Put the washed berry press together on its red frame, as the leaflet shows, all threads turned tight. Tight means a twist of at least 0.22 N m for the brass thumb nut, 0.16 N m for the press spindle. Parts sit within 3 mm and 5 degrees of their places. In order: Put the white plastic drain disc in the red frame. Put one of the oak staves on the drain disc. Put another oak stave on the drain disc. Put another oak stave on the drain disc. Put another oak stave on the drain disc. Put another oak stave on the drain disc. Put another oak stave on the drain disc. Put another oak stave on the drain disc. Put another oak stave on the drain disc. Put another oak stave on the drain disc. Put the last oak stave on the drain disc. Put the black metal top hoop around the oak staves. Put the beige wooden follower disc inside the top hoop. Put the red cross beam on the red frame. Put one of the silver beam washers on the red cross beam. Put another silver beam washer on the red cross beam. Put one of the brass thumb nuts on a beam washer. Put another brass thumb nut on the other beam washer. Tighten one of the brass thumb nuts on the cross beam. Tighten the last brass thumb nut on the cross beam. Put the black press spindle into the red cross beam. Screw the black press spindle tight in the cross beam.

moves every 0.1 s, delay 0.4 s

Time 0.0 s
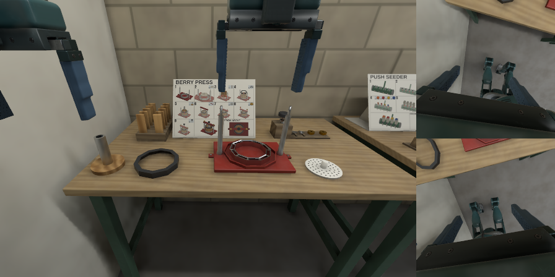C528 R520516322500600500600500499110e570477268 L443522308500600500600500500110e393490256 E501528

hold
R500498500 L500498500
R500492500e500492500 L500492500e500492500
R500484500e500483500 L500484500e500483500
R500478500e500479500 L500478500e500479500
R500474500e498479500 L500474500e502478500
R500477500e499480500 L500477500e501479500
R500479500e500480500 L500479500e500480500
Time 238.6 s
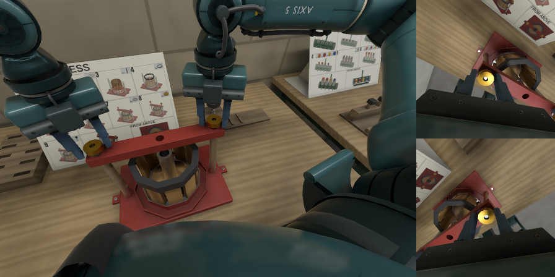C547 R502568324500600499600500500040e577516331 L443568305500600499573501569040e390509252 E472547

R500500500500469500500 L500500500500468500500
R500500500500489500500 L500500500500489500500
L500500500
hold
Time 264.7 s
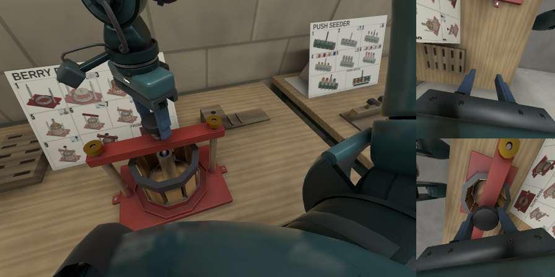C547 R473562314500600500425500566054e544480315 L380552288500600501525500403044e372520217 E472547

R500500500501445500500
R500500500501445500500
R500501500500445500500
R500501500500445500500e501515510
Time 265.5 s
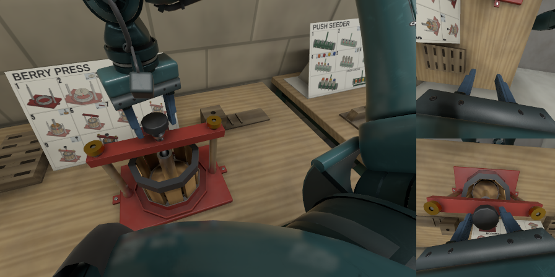C547 R473562314500600500424500435060e547493326 L380552288500600501525500403044e372520217 E472547

R500500500500445500500
R500500500500445500500
R500500500500445500500e499511505
R500500500501445500500
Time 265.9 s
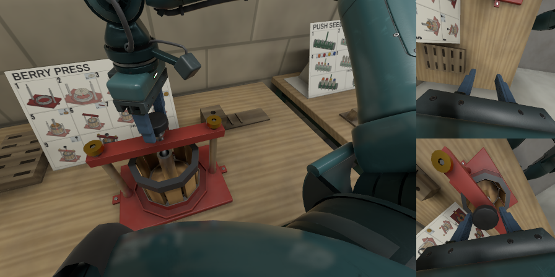C547 R473562314500600500499500400060e547500330 L380552288500600501525500403044e372520217 E472547

R500500499501445500500
R500501500500445500500
R500501500500445500500e499510504
R500500500500445500500
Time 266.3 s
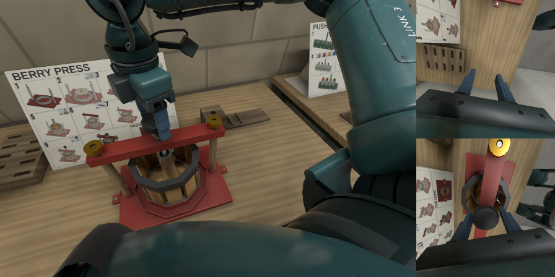C547 R473561314500600499574500433060e546505333 L380552288500600501525500403044e372520217 E472547

R501500500500445499500
R501500500501445499500
R500500500501445500500e499509503
R500500500500449500500
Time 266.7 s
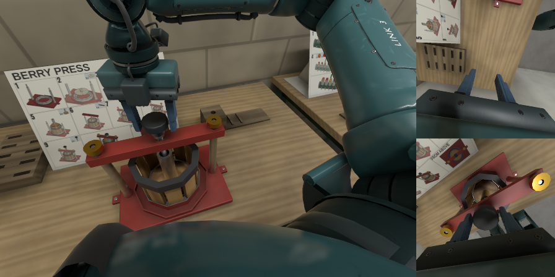C547 R473562314499600500599501511060e546510335 L380552288500600501525500403044e372520217 E472547

R500500500500469500500
R499500500500490500500
hold
hold
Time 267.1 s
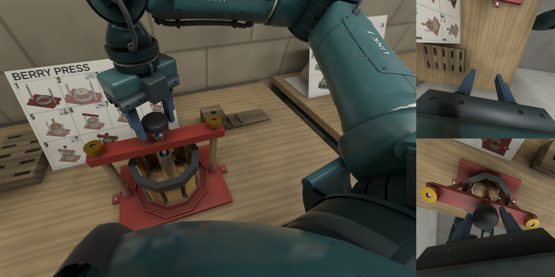C547 R473561314499600500557500582060e545515337 L380552288500600501525500403044e372520217 E472547

R500500500500500500500
hold
R500500500500501500478
hold
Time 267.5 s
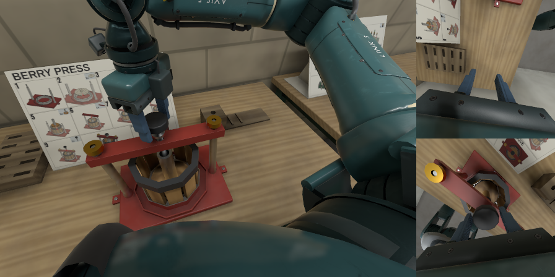C547 R473561314499600500533500595060e545517337 L380552288500600501525500403044e372520217 E472547

R500500500500514500500
R500500500500536500500e502492498
R500501500500550500500
R500501500500554500500e504489497
R500500499499555500500
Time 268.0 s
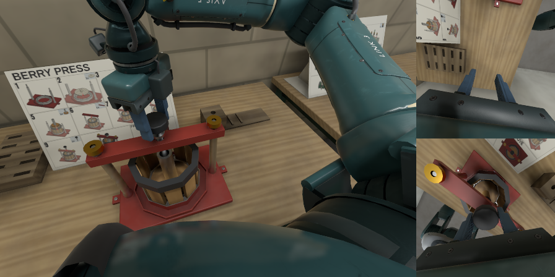C547 R473561314500600500536500593051e545517337 L380552288500600501525500403044e372520217 E472547

R500500499499555500500
R500500499500554501500e503488496
R500500499500554501500
R500500499500555501500
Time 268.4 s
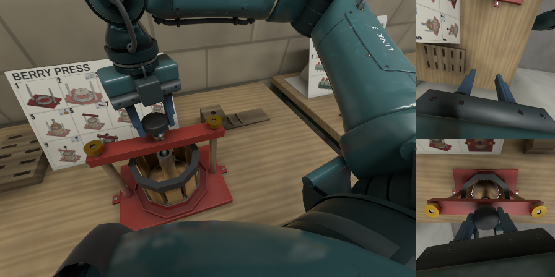C547 R473562314500600500590500544050e545513336 L380552288500600501525500403044e372520217 E472547

R500500499500555501500e502488494
R499500499500555501500
R499500500500554501500
R499500500500554501500e502486493
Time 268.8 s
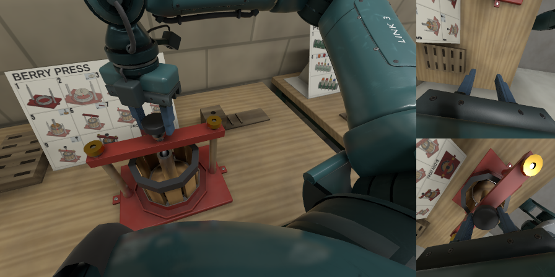C547 R473562314500600500593500462050e546508334 L380552288500600501525500403044e372520217 E472547

R500500500500555501500
R500500500500555501500
R500500500500555500500e500485492
R499500500500555500500
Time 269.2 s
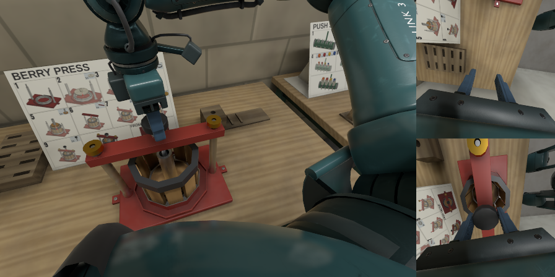C547 R473562314500600500534500406050e546503332 L380552288500600501525500403044e372520217 E472547

R499500500500554500500
R500500500500554500500e499484489
R500500500499555500500
R500500500499555500500
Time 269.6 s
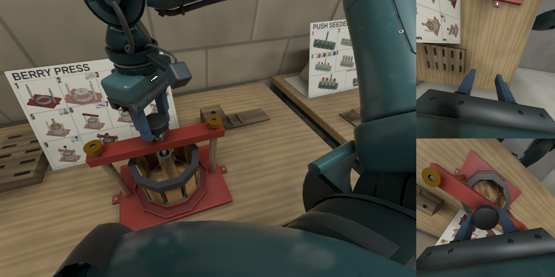C547 R473562314500600500451500413050e547497328 L380552288500600501525501403044e372520217 E472547

R500500500500554500500e497483486
R500500500500554500500
R500500500500555500500
R500500500500542500500
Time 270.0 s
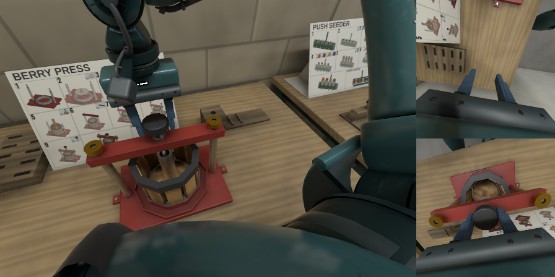C547 R473563314500600500402500478050e546490324 L380552288500600501525500403044e372520217 E472547

R500500500500520500500
hold
hold
hold
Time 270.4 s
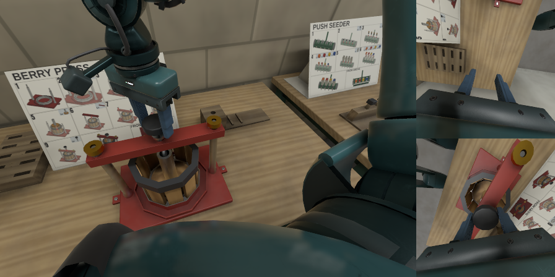C547 R473563314500600500417500556050e545483318 L380552288500600500525500403044e372520217 E472547

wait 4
R500500500500499500510
R500500500500494500500
R500500500500475500500
R500501500500455500500
R500501500500447500500e504515513
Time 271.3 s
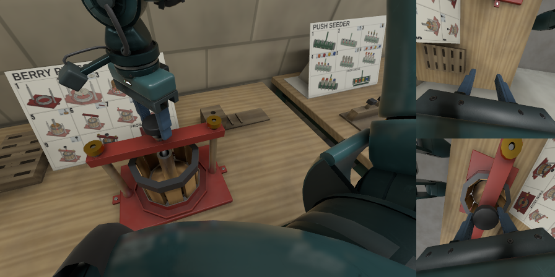C547 R473563314500600500423500563050e544482316 L380552288500600501525500403044e372520217 E472547

R500500500500445500500
R499499500501445500500
R499500500501445501500
R500501500500445500500e502514511
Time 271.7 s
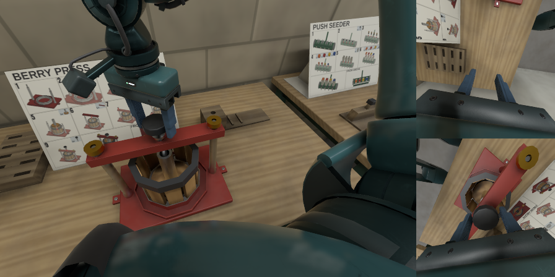C547 R473563314500600499405500531060e545485320 L380552288500600501525501403044e372520217 E472547

R500500500500445500500
R500500500500445500500
R500501500500445500500
R500500500500445500500e500512506
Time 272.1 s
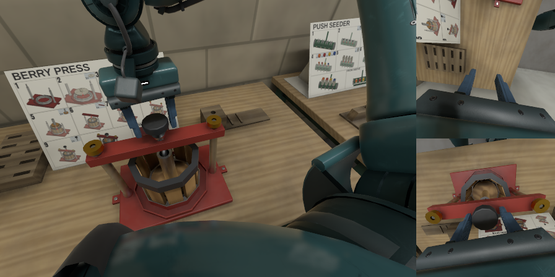C547 R473562314499600500414499449060e546492325 L380552288500600501525501403044e372520217 E472547

R500500500501445500500
R500500500501445500500
R500500500500445500500
R500500500500446500500e499511505
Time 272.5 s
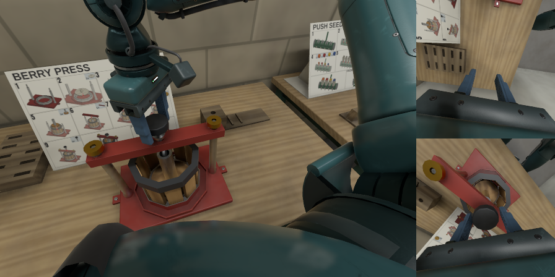C547 R473563314500600499482499402060e547499330 L380552288500600501525500403044e372520217 E472547

R501500500500446500500
R501500499500445500500
R500500500500445499500e498511505
R500501500501445500500
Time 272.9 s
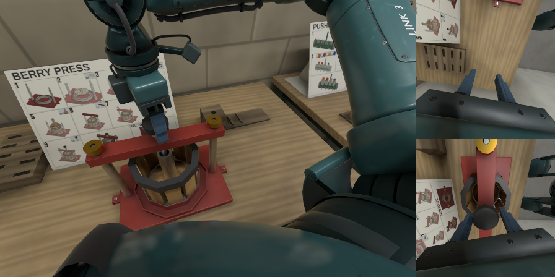C547 R473562314499600500562500421060e546505333 L380552288500600501525501403044e372520217 E472547

R500501500501445500500e498509503
R500500500500445500500
R500499500500445500500
R500500500500445499500e498509503
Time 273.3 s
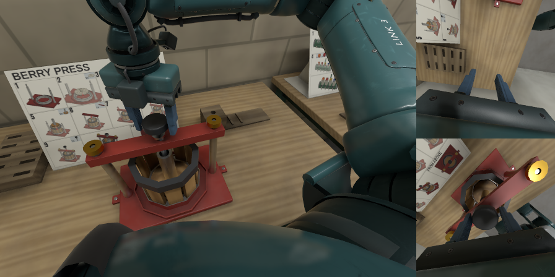C547 R473562314500600499600500493060e546510335 L380552288500600501525501403044e372520217 E472547

R500501500501449499500
R500500500501468500500
R500500500500489500500
hold
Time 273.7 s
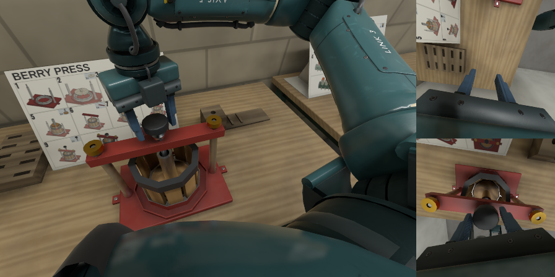C547 R473562314499600499571501571060e545515337 L380552288500600501525500403044e372520217 E472547

hold
R500500500500501500477
R500500500500506500500
R500500500500525500500
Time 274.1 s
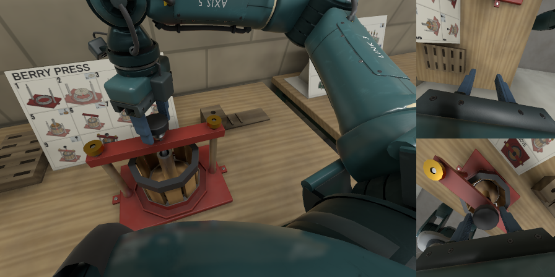C547 R473563314500600500528500596060e545517337 L380552288500600501525501403044e372520217 E472547

R500500500500545500500e502489497
R500500500500553500500
R500500500500554500500
R500500500500555501500
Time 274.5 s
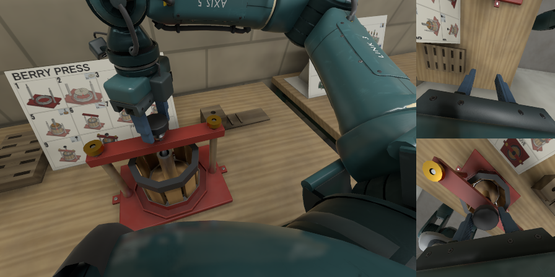C547 R473563314500600500532500595051e545517337 L380552288500600501525500403044e372520217 E472547

R500500500500555501500e502488496
R500500500500555501500
R500500500500554501500
R500500500500554501500e502488495
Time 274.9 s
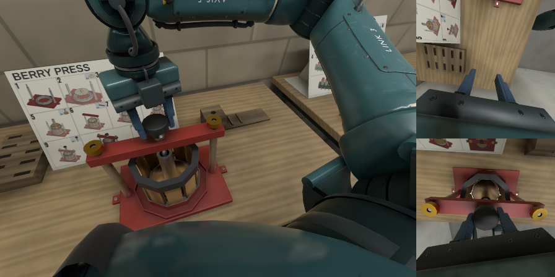C547 R473563314500600500588500547050e545513336 L380552288500600501525500403044e372520217 E472547

R500500500500555501500
R500500500500555501500
R500500500500554501500e502487493
R500500500500554501500
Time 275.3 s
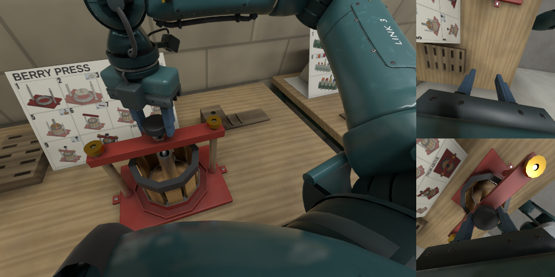C547 R473563314500600500594500466050e546509334 L380552288500600501525500403044e372520217 E472547

R500500500500555501500
R500500500500555500500e500485492
R500500500500555500500
R500500500500555500500
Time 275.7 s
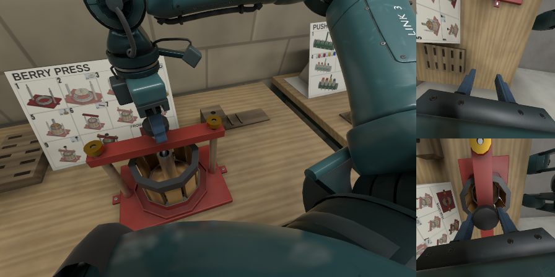C547 R473563314500600499537500407050e546503332 L380552288500600500525500403044e372520217 E472547

R500500500500554500500
R500500500500554500500e499484489
R500500500500555500500
R500500499499555500500
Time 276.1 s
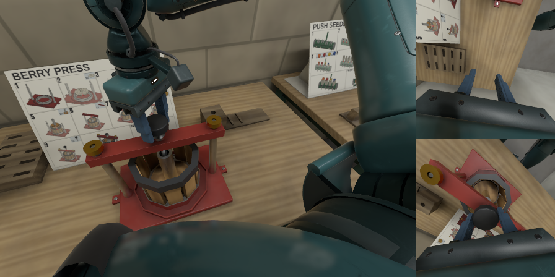C547 R473563314500600500455500411050e547497329 L380552288500600501525501403044e372520217 E472547

R500500499499554500500e497483487
R500500499500554500500
R500500499500551500500
R500499499500531500500
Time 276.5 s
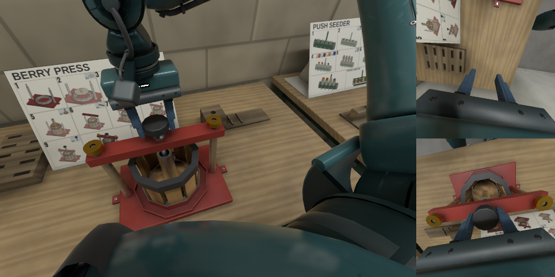C547 R473563314500600500403500474050e546490324 L380552288500600501525500403044e372520217 E472547

R500499499500510500500
hold
hold
R500499499500499500510
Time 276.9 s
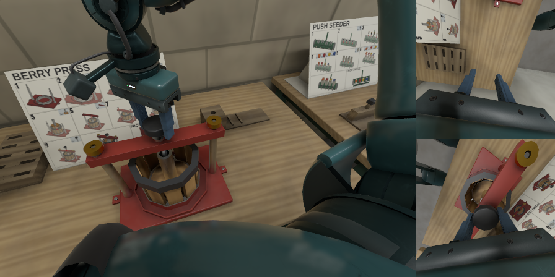C547 R473564314500600500415500553050e544483318 L380552288500600500525500403044e372520217 E472547

R500499499500494500500
R500499500500474500500
R499500501500455500500
R500501501500447500500
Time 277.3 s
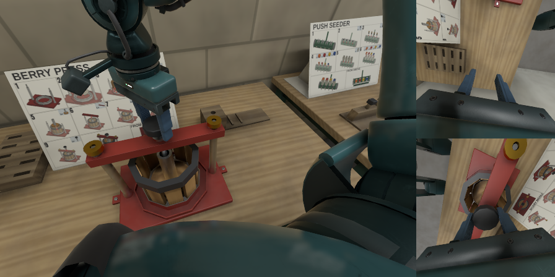C547 R473564314500600500420500560050e544483317 L380552288500600500525500403044e372520217 E472547

R500501500500445500500e504515513
R500500500500445500500
R500500500501445500500
R500500500500445500500
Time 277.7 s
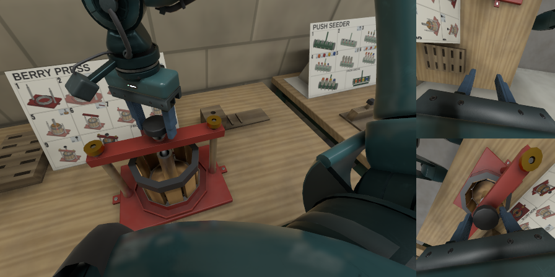C547 R473564314500600500404500527060e545486321 L380552288500600501525501403044e372520217 E472547

R500500500500445500500e501514509
R500500500500445500500
R500500499500445500500
R499500500500445500500e500513507
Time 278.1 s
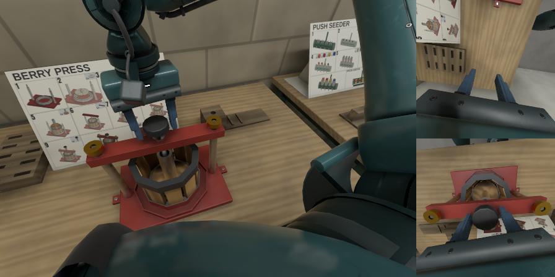C547 R473564314500600500416500446060e546493326 L380552288500600501525501403044e372520217 E472547

R500501500500445500500
R500500500500445500500
R500500500500445500500e500511505
R500500500500445500500
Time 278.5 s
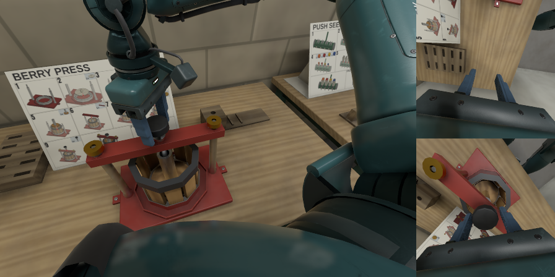C547 R473564314500600500485500401060e546500330 L380552288500600501525501403044e372520217 E472547

R500500500500445500500
R500500500500445500500
R501501500501445500500e499510504
R501501500500445500500
